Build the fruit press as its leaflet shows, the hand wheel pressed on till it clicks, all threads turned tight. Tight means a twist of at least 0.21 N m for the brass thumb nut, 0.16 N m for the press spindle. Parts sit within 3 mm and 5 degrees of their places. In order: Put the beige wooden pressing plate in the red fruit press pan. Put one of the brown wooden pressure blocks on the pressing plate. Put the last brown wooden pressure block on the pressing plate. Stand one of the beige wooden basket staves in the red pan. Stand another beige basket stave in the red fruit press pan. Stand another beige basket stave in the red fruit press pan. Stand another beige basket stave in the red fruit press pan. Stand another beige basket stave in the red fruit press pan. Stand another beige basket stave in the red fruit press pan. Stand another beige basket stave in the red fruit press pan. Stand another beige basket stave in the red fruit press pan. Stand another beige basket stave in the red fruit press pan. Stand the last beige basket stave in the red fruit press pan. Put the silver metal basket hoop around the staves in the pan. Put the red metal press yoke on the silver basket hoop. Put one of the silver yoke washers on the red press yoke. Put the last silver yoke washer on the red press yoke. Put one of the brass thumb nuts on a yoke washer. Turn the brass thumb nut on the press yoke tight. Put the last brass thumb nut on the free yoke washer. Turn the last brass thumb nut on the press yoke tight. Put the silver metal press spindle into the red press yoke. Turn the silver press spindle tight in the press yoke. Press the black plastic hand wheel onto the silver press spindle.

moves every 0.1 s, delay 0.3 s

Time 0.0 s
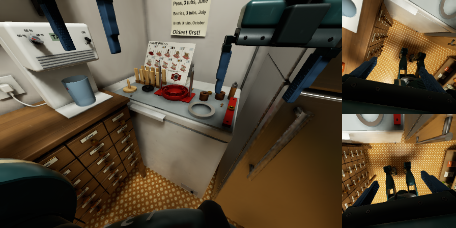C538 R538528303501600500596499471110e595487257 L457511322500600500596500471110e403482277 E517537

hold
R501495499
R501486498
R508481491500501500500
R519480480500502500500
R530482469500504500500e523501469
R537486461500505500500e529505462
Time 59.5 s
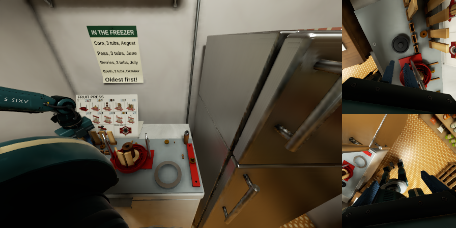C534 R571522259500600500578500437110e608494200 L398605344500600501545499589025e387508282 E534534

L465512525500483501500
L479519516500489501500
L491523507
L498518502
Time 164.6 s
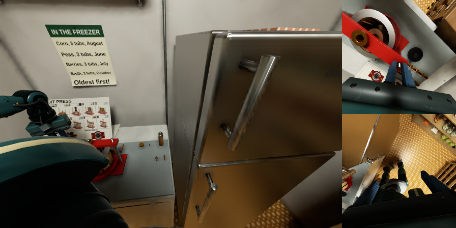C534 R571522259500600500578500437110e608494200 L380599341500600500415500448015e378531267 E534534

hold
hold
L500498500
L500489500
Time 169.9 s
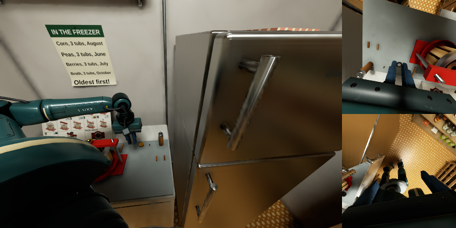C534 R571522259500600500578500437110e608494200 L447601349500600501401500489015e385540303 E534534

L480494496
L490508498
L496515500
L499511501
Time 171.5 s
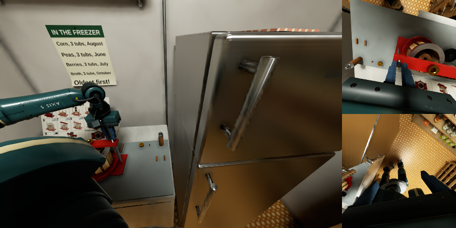C534 R571522259500600500578500437110e608494200 L431595346500600500401500489015e380539291 E534534

L500507500
hold
hold
hold
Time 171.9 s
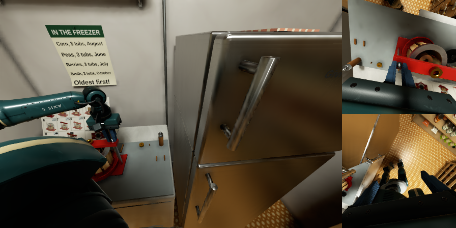C534 R571522259500600500578500437110e608494200 L431599346500600500401500489015e380538291 E534534

L500500500500500500511
hold
hold
hold
L500495500
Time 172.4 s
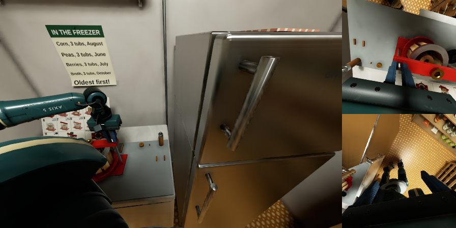C534 R571522259500600500578500437110e608494200 L431599346500600500401500489022e380538291 E534534

L500487500
L501481501
L502478504500499500500
L507487511499497500520
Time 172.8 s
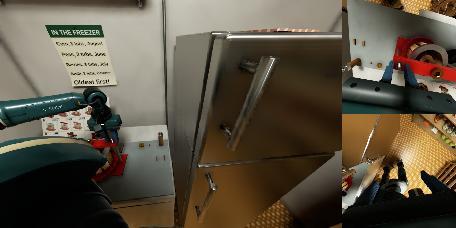C534 R571522259500600500578500437110e608494200 L431598346500600500401500489026e380538291 E534534

L513506520499495500500
L518523529500494500500
L521533535500492500500
L523537537500491500500
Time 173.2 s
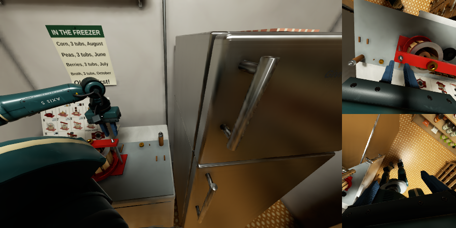C534 R571522259500600500578500437110e608494200 L434591350500600500401500486033e382539297 E534534

L523539538501491500500
L522542536501492500500
L519546532501493500500
L515549524501494500500
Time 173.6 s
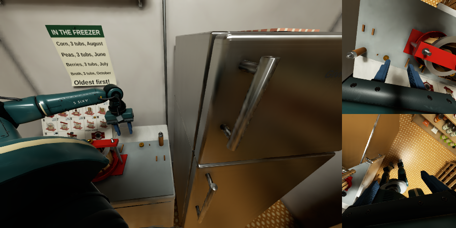C534 R571522259500600500578500437110e608494200 L443606365500600499404500474046e392544314 E534534

L509551515501496500500
L504544508501498500500
L501531503
L500518500
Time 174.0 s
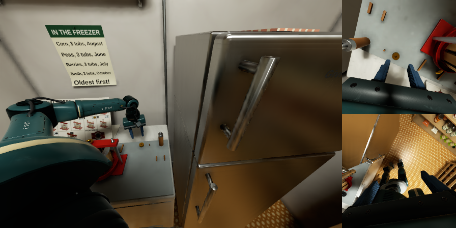C534 R571522259500600500578500437110e608494200 L450626377500600499407500464046e402552325 E534534

L500507500
hold
hold
L500505500
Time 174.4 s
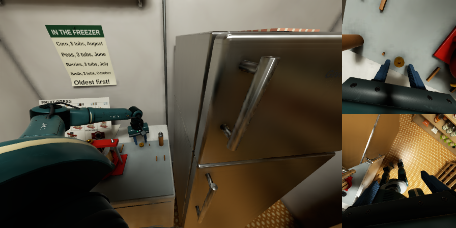C534 R571522259500600500578500437110e608494200 L451638378500600500407500463046e404555327 E534534

L500510500
L500512500
L500511500
L499507500
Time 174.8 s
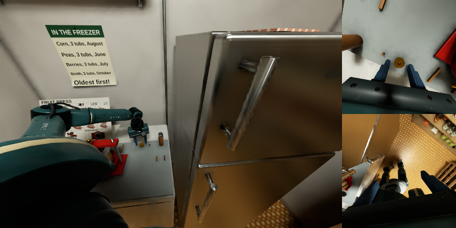C534 R571522259500600500578500437110e608494200 L451639378500600500407500463046e405555327 E534534

L499503500500500500460
L500500500500500500460
L501500500500500500460
L501500500500500500466
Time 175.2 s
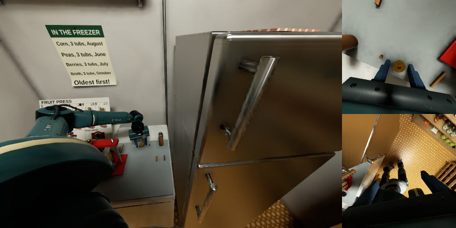C534 R571522259500600500578500437110e608494200 L451644378500600500407500463046e406557327 E534534

L500500500
hold
L500498500
L500490500
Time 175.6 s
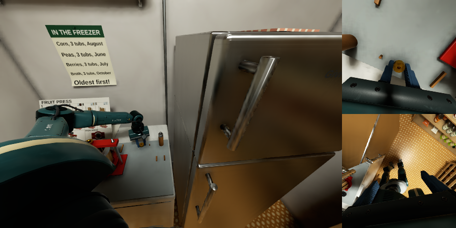C534 R571522259500600500578500437110e608494200 L451644378500600500407500463028e406557328 E534534

L500479500
L499462498500498500500
L497447495500494500500
L492442488500486500500
L488445480499477500500
